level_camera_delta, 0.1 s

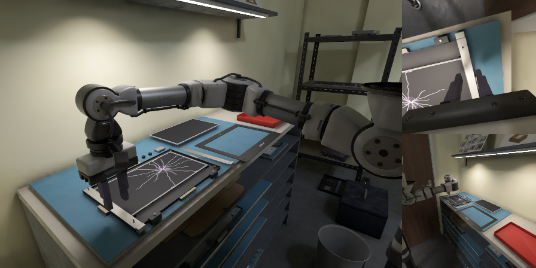R -199 316 418, 0 100 0, -61 0 -79, 30. Base. Camera 376, -1 36 93, 100 2 0

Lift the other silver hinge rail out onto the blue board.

R499513500500500500500 B500500500
